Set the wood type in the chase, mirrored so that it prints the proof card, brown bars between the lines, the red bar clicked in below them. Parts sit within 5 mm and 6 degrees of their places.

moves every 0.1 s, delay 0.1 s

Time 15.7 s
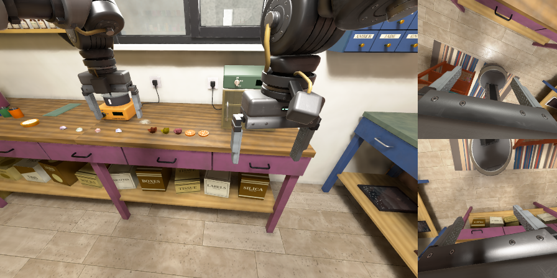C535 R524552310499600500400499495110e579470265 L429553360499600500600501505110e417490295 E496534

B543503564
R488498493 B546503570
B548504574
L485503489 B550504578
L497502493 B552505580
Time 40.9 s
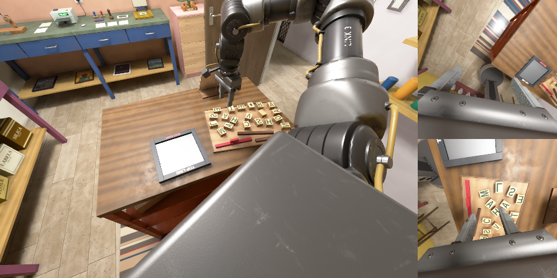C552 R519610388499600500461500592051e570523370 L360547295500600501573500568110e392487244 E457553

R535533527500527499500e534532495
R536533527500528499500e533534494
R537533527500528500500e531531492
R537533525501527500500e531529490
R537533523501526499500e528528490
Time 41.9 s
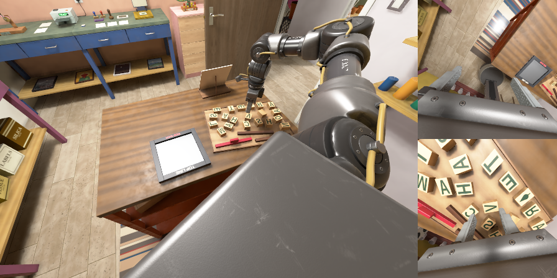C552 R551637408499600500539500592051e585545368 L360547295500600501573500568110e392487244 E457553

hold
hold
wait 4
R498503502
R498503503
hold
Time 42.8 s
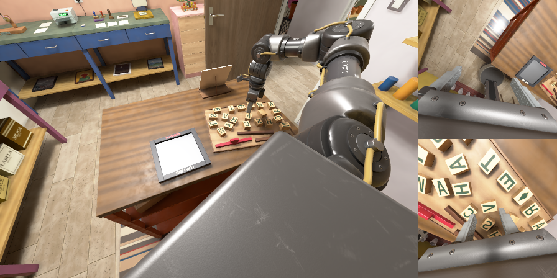C552 R550637408499600500539500592051e585546368 L360547295500600501573500568110e392487244 E457553

hold
R499502501
hold
R500505502
R501511503
R502522503
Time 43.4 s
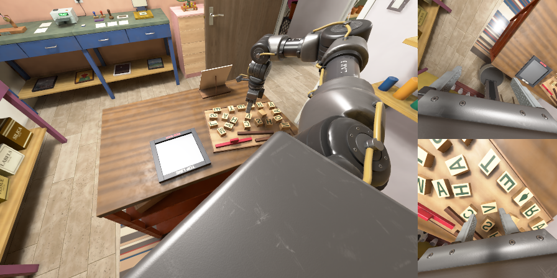C552 R551638408499600500539500592051e584547368 L360547295500600501573500568110e392487244 E457553

R503533503e508514497
R503534503e507517496
R501525503500501500486e508513495
R499514502
hold
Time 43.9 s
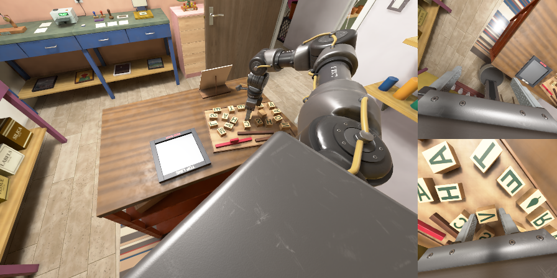C552 R552651409500600500539500592049e582553369 L360547295500600501573500568110e392487244 E457553

hold
R500501501
R500501502500500499491
hold
R499499501
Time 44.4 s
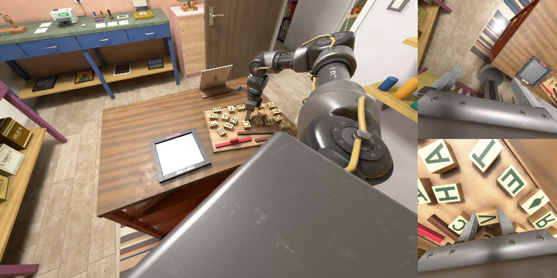C552 R552652409500600500539500592043e582553369 L360547295500600501573500568110e392487244 E457553

R499495501
R499486501
R499476500
R495472497500499500500
R489475493500497500500
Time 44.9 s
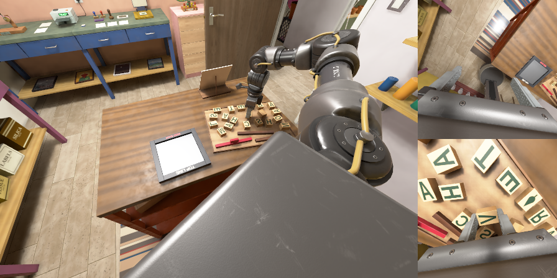C552 R552644409500600500539500592043e585550368 L360547295500600501573500568110e392487244 E457553

R479485486499495500500
R470494479499494500500
R462500473499492500500
R457501469500490500500
R456502467500490500500e491495504
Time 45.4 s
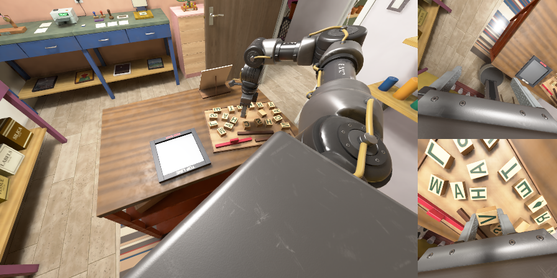C552 R538638398500600500529500596043e581549370 L360547295500600501573500568110e392487244 E457553

R455501467499490500500e486494507
R455501466499490500500e481493508
R455502466499490500500
R455502467500490500500
R455501468499490500500
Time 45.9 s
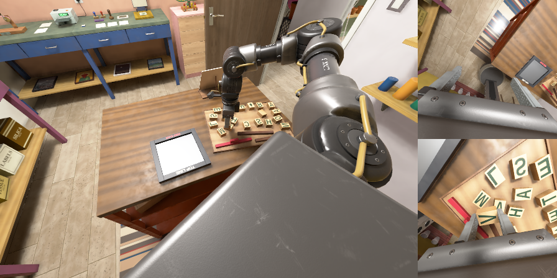C552 R514638380500600500511500599043e565546376 L360547295500600501573500568110e392487244 E457553

R456501467499490500500
R456502467499490501500
R456502467500490501500e458496504
R455502467500491500500e451494502
R455504467500490500500e448495499
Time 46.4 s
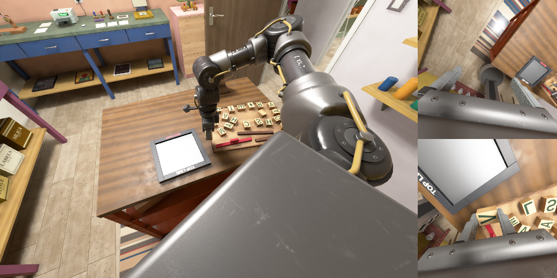C552 R491638362500600500493500600043e539546380 L360547295500600501573500568110e392487244 E457553

R455506467499490500500
R455507466499490500500
R455508467500490500500
R455509467500490500500
R456510467500490500500
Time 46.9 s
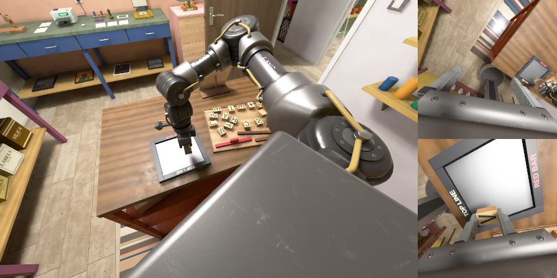C552 R468640345500600500475500597043e509548375 L360547295500600501573500568110e392487244 E457553

R460509471500492501500
R466508475500493501500e464500484
R475506483500495500500e473497487
R485504490500496500500
R493503496
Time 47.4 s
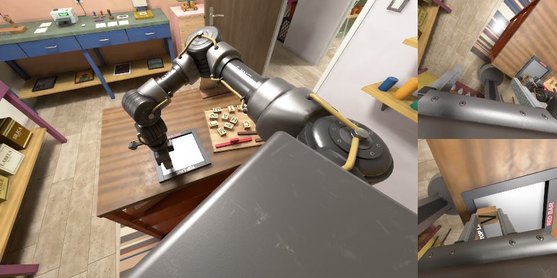C552 R452644332500600500463500593043e492551367 L360547296500600501573500568110e392487244 E457553

hold
hold
hold
hold
R496502500
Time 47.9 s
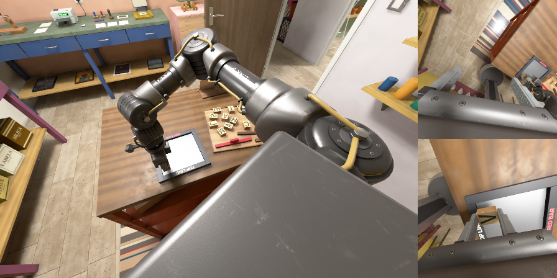C552 R451644331500600500462500592043e491551367 L360547295500600501573500568110e392487244 E457553

R494502498
R495503499
R497505500
R499508501
R499510501
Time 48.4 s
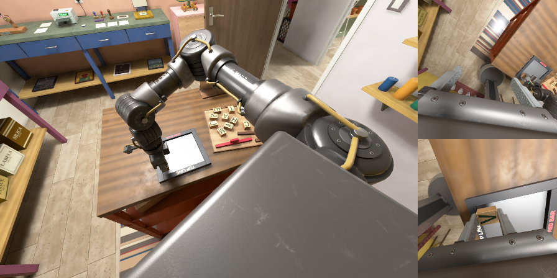C552 R449645330500600500462500592043e490552366 L360547295500600501573500568110e392487244 E457553

R498512501
R498512501
R498511499
R498510498
R498508498
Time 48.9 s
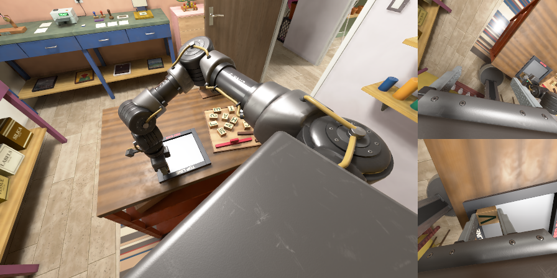C552 R449650329500600500462500592043e489556365 L360547295500600501573500568110e392487244 E457553

R498506499
hold
R497504500
hold
hold
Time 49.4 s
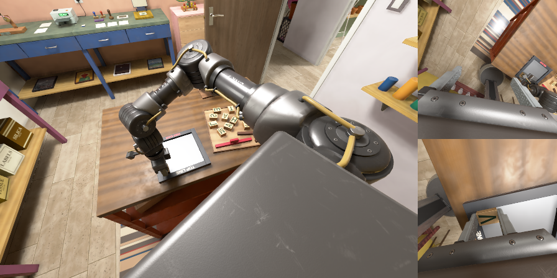C552 R449652329500600500461500592043e488557365 L360547295500600501573500568110e392487244 E457553

R498502501499500500510
R498502501499500500507
hold
R499501501
R499497501
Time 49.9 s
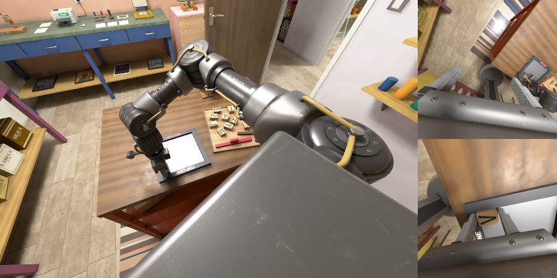C552 R449652329500600500461500592050e489557365 L360547295500600501573500568110e392487244 E457553

R499491502
R500483503500501500500
R502477506500503500500
R508481514500507500500
R513489524500512500500
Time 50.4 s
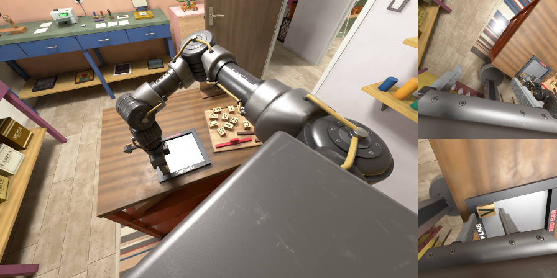C552 R450642332500600500466500594050e492551368 L360547295500600501573500568110e392487244 E457553

R521496535500518500500
R525500544500523500500
R528502548500525499500e547493519
R529502549500526499500e546492515
R529502549500527500500
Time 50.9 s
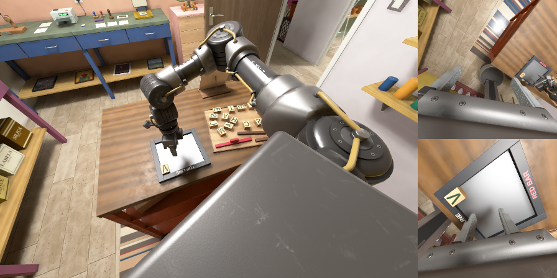C552 R464641353500600500505500600050e512548376 L360547295500600501573500568110e392487244 E457553

R529502548500527500500
R529502548500526500500
R529502549500525500500
R530502550500526499500
R530502549500526499500
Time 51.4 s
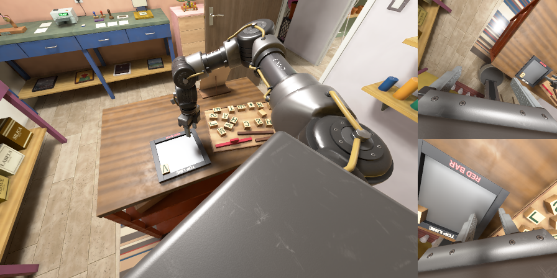C552 R480641378500600499551501586050e533549380 L360547295500600501573500568110e392487244 E457553

R529502549501527499500
R529503549501527500500e531497499
R529505549500526500500e527496499
R529506550500526500500e523499499
R528507549500525500500
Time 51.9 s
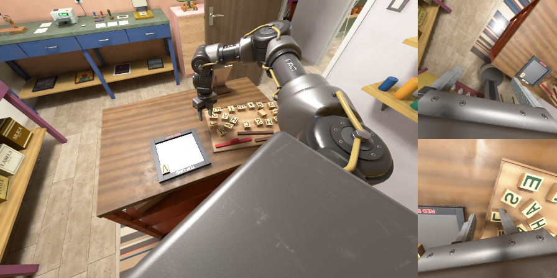C552 R496642403500600499585501552050e543550380 L360547295500600501573500568110e392487244 E457553

R528508548501525500500
R524508542501522499500
R519506534500518499500
R512505523500511499500
R506503514501506500500
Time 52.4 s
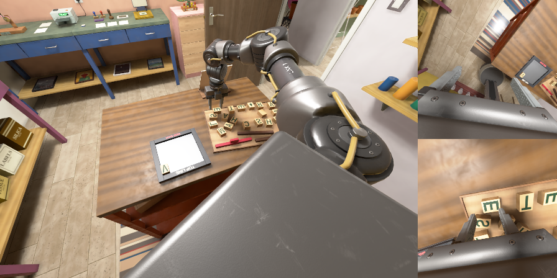C552 R508644421500600500598500519050e541554380 L360547295500600501573500568110e392487244 E457553

R501502507
hold
hold
hold
hold
R499505502
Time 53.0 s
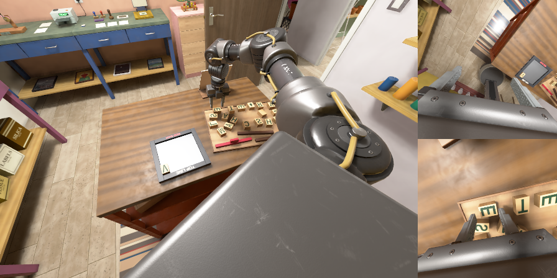C552 R509645423500600501598500517050e541554380 L360547295500600501573500568110e392487244 E457553

R500509502
R500515502
R499518503
R499517503
R500512503499500499487
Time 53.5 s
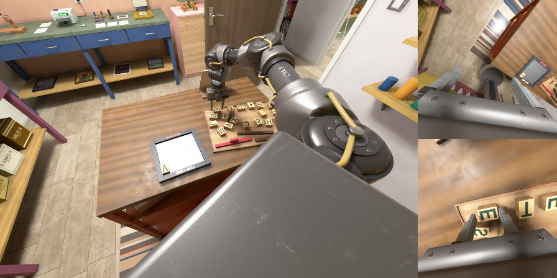C552 R509651422500600500598500517050e540558380 L360547295500600501573500568110e392487244 E457553

R499506502
R499502502500500500500
hold
hold
R499502503500500500491
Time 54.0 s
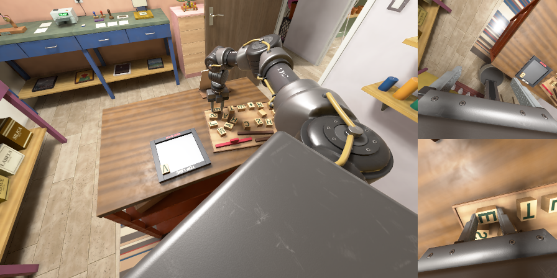C552 R509651422500600500598500518043e540559380 L360547295500600501573500568110e392487244 E457553

hold
R499498502
R499492502
R499482502
R498473500499499500500
R495473494499496500500
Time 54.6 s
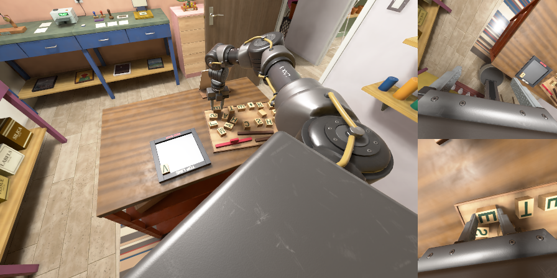C552 R509646422500600501598500518043e542554380 L360547295500600501573500568110e392487244 E457553

R490479487499491499500
R485489476500485499500
R479497467500480500500
R475501459499476500500e518490499
R473501456499474500500e510490499
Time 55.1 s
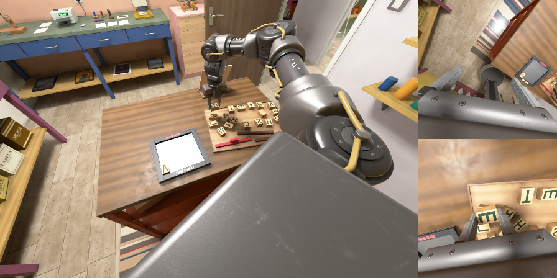C552 R502638410500600501591500541043e546549379 L360547295500600501573500568110e392487244 E457553

R472502454499473500500e503492499
R472502453499472500500
R472502454499473500500
R472501454499473500500
R472502454499473500500
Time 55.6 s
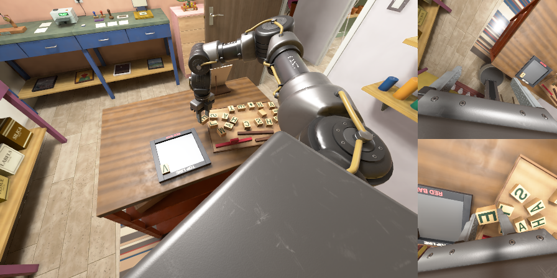C552 R488637386500600500561500579043e539547380 L360547295500600501573500568110e392487244 E457553

R472502453500472500500
R472503454500473500500
R472504454499473500500e469494496
R472507454499473500500
R472509453500472500500
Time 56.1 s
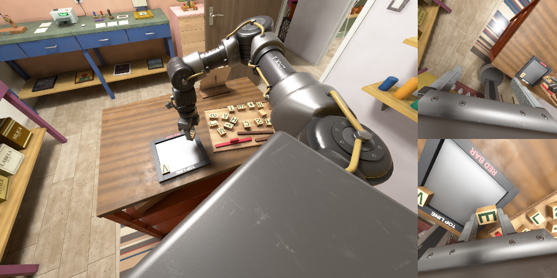C552 R473638361500600500515500599043e522547378 L360547295500600501573500568110e392487244 E457553

R473511454500473500500
R473511457499474500500
R476511462499478500500
R481509469500482500500
R487506480500488500500
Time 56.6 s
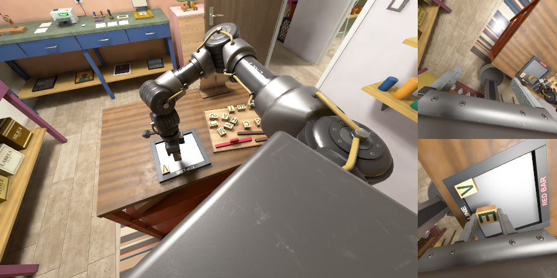C552 R460643338500600500470500595043e501551372 L360547295500600501573500568110e392487244 E457553

R493504489499493500500
hold
R498502500
hold
hold
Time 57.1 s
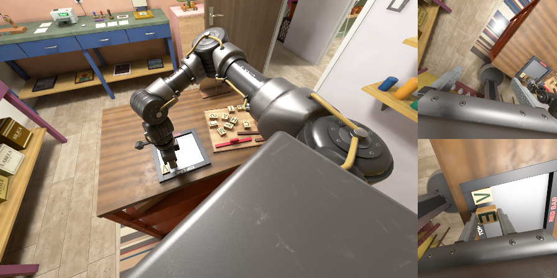C552 R458644334500600500462500592043e498552371 L360547295500600501573500568110e392487244 E457553

hold
hold
R499504501
R498506500
R497508500
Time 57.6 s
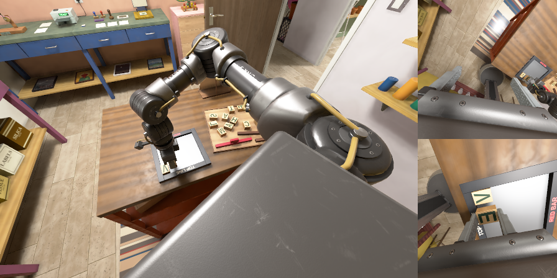C552 R458645334500600500462500592043e498552371 L360547295500600501573500568110e392487244 E457553

R497510500
R498511501501500500500
R498512501
R497511499
R496510497
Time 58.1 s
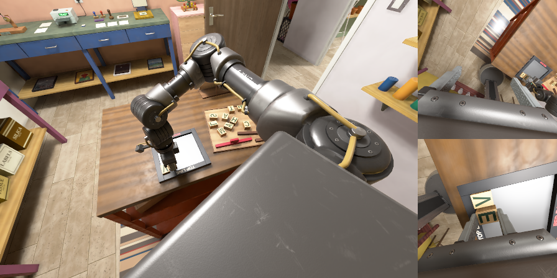C552 R457649333500600500462500592043e497556370 L360547295500600501573500568110e392487244 E457553

R497508498
R498506498
R498505499
hold
L497501502
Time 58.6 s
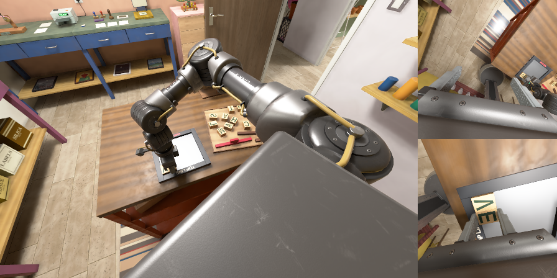C552 R456652332500600501462499592043e495558369 L360547295500600501573500568110e392487244 E457553

hold
hold
hold
R497503501499500500510
R498502501499500500507
hold
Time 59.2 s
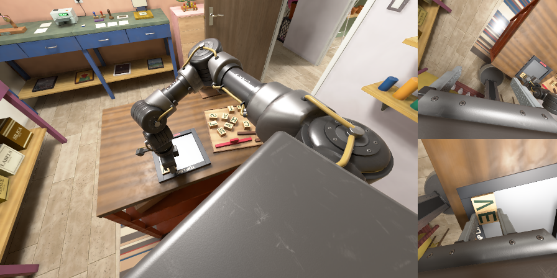C552 R456652332500600500462500592043e496558369 L360547295500600501573500568110e392487244 E457553

R498501501
R499497501e499490500
R499492502
R501483503500501500500
R502476505500503500500
